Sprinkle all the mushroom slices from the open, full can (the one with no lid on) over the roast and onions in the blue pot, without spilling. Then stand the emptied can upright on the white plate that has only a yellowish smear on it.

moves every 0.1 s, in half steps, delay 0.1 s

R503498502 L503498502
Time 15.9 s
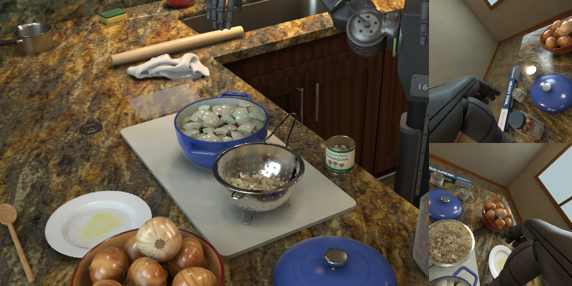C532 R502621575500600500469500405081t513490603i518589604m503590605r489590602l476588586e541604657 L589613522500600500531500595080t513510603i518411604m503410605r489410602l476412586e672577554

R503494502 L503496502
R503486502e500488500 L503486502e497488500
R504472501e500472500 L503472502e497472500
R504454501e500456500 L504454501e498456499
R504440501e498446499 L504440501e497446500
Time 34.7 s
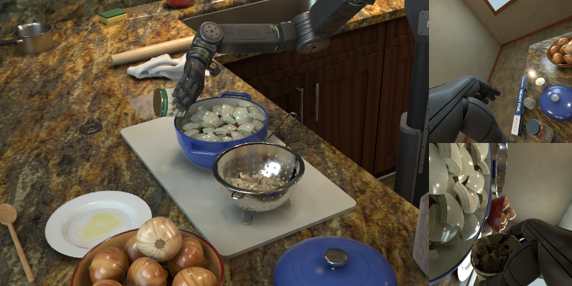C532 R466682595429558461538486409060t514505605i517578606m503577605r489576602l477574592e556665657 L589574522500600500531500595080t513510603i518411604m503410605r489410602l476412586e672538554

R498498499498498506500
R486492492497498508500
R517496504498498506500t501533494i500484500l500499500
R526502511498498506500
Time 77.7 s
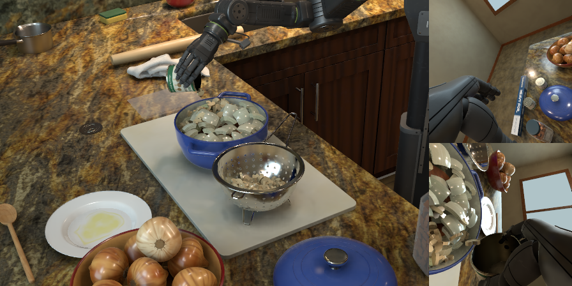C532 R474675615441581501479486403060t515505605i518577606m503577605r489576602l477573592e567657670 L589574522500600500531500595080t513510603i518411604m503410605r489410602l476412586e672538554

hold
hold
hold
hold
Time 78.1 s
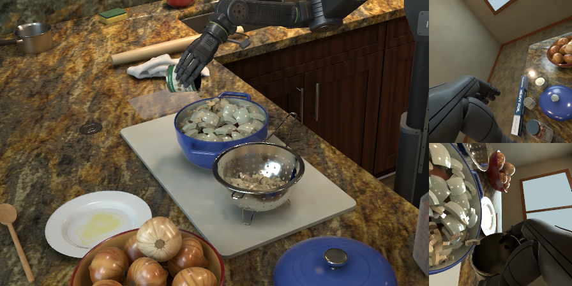C532 R474675615441581501479486403060t515505605i518578606m503577605r489576602l477573592e567657670 L589574522500600500531500595080t513510603i518411604m503410605r489410602l476412586e672538554

hold
hold
hold
hold
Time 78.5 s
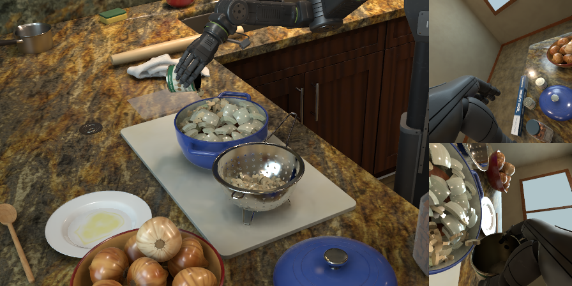C532 R474675615441581501479486403060t515505605i518578606m503577605r489576602l477573592e567657670 L589574522500600500531500595080t513510603i518411604m503410605r489410602l476412586e672538554

hold
hold
hold
hold
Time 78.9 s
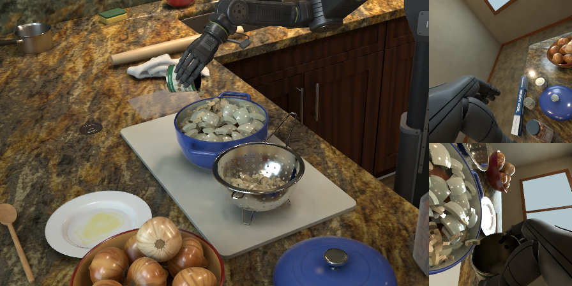C532 R474675615441581501479486403060t515505605i518577606m503577605r489576602l477573592e567657670 L589574522500600500531500595080t513510603i518411604m503410605r489410602l476412586e672538554

hold
hold
hold
hold
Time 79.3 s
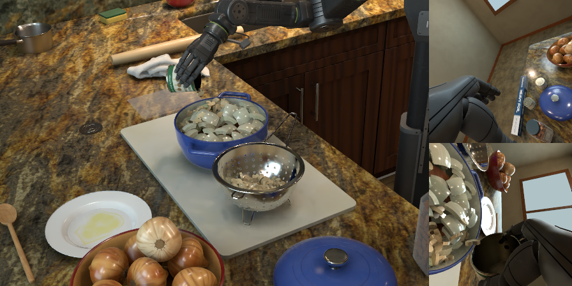C532 R474675615441581501479486403060t515505605i518578606m503577605r489576602l477573592e567657670 L589574522500600500531500595080t513510603i518411604m503410605r489410602l476412586e672538554

hold
hold
hold
hold
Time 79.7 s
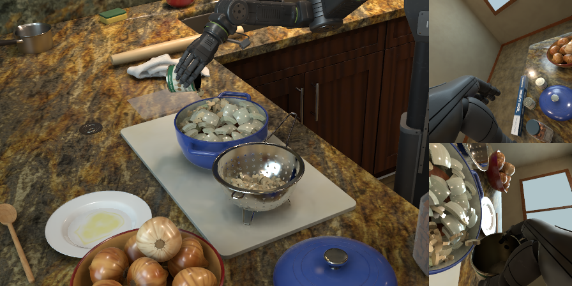C532 R474675615441581501479486403060t515505605i518577606m503577605r489576602l477573592e567657670 L589574522500600500531500595080t513510603i518411604m503410605r489410602l476412586e672538554

hold
hold
hold
hold
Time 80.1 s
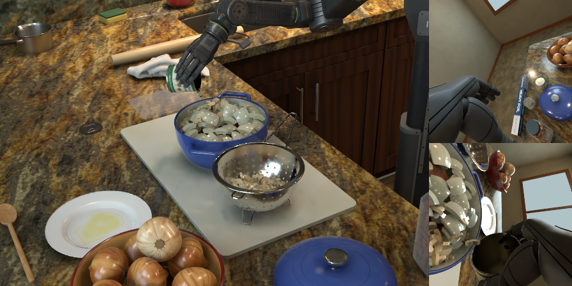C532 R474675615441581501479486403060t515505605i518578606m503577605r489576602l477573592e567657670 L589574522500600500531500595080t513510603i518411604m503410605r489410602l476412586e672538554

hold
hold
hold
hold
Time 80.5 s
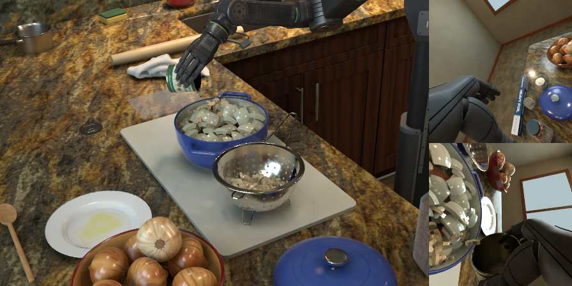C532 R474675615441581501479486403060t515505605i518578606m503577605r489576602l477573592e567657670 L589574522500600500531500595080t513510603i518411604m503410605r489410602l476412586e672538554

hold
hold
Rt502533494i499484500m501488499
hold
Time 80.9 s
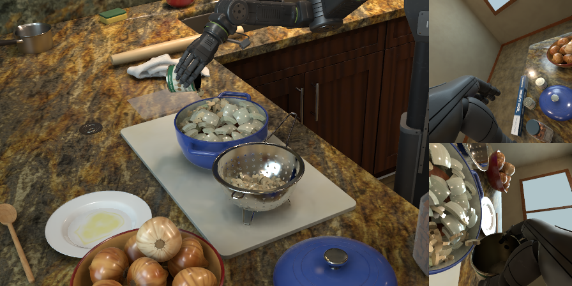C532 R474675615441581501479486403060t515505605i518578606m503577605r489576602l477573592e567657670 L589574522500600500531500595080t513510603i518411604m503410605r489410602l476412586e672538554

hold
hold
hold
Rt499533493r501495500
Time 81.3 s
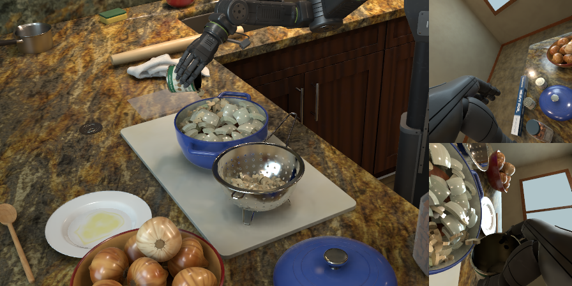C532 R474675615441581501479486403060t517505605i517578606m503577605r489576602l477573592e567657670 L589574522500600500531500595080t513510603i518411604m503410605r489410602l476412586e672538554

hold
hold
hold
hold
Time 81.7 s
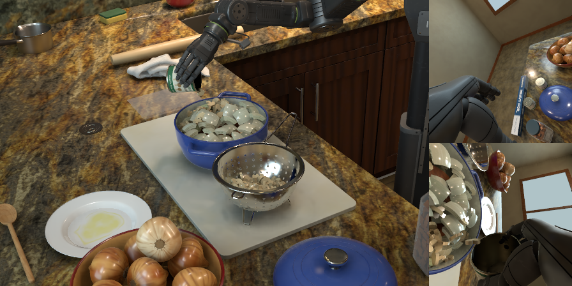C532 R474675615441581501479486403060t516505605i517578606m503577605r489576602l477573592e567657670 L589574522500600500531500595080t513510603i518411604m503410605r489410602l476412586e672538554

hold
hold
hold
hold
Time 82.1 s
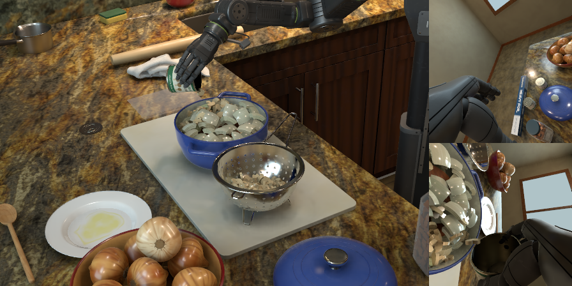C532 R474675615441581501479486403060t516505604i517578606m503577605r489576602l477573592e567657670 L589574522500600500531500595080t513510603i518411604m503410605r489410602l476412586e672538554

Rt498533494i500484500
hold
hold
hold
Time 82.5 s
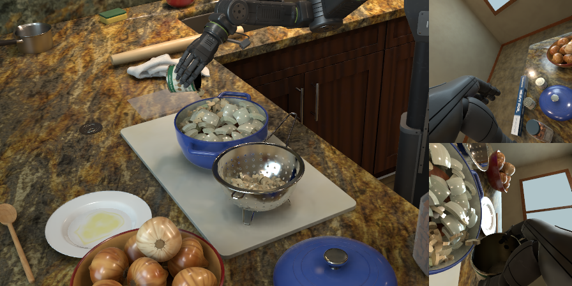C532 R474675615441581501479486403060t515505605i517577606m503577605r489576602l477573592e567657670 L589574522500600500531500595080t513510603i518411604m503410605r489410602l476412586e672538554

hold
hold
hold
hold
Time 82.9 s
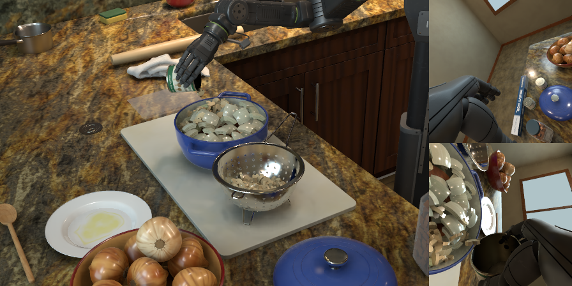C532 R474675615441581501479486403060t515505605i517577606m503577605r489576602l477573592e567657670 L589574522500600500531500595080t513510603i518411604m503410605r489410602l476412586e672538554

R513498492500498500500
R524500480500496500500
R545500460500492503500
R564502443501486506500
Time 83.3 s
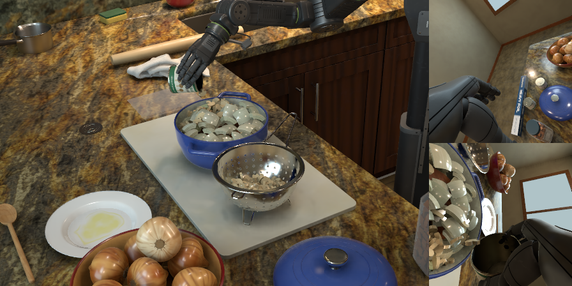C532 R475675613441581500480486403060t515505605i517577606m503577605r489576602l477573592e567657670 L589574522500600500531500595080t513510603i518411604m503410605r489410602l476412586e672538554

R581506430500480510500
R589508425501474516500
R585510430500472524500
R577512442500472534500
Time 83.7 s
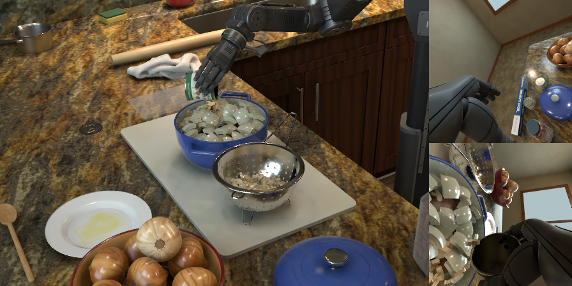C532 R487676603437577495491486401060t515505605i517577606m503577605r489576602l477573592e573659669 L589574522500600500531500595080t513510603i518411604m503410605r489410602l476412586e672538554

R563514459500476542500
R550512474500484546500
R538510488499490550500
R531508495498496552500
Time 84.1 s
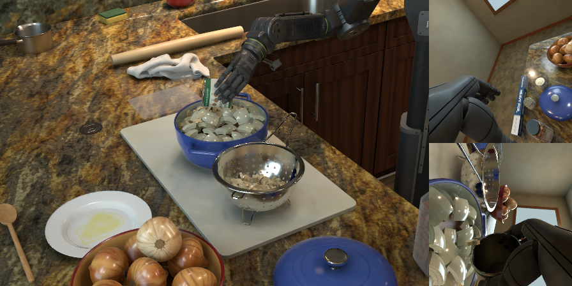C532 R495678596423562487505486401060t515505605i517577606m503577605r489576602l477573592e583661668 L589574522500600500531500595080t513510603i518411604m503410605r489410602l476412586e672538554

R527506499498498552500e561486506
R523506502496500551500e541472519
R520506502497500549500e514456532
R518508503497500542500e489448541
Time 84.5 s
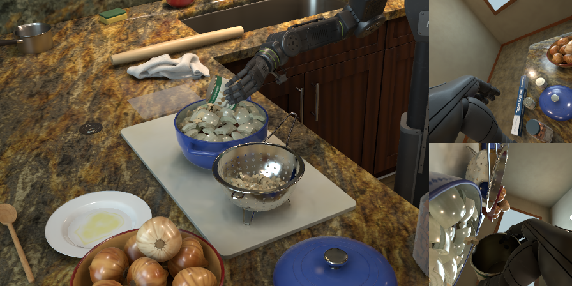C532 R499678595409539485510487401060t515505605i518577606m503577605r489576602l477573592e593660669 L589574522500600500531500595080t513510603i518411604m503410605r489410602l476412586e672538554

R508504503499500529500
R499500502500500517500
R510500502
R528504502
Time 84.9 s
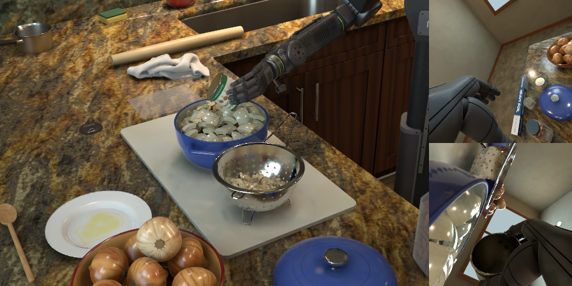C532 R499678595404524485512488401060t515505605i518577606m503577605r489576602l477573592e592654674 L589574522500600500531500595080t513510603i518411604m503410605r489410602l476412586e672538554

R510500500
R484494499
R491496499
R516502501
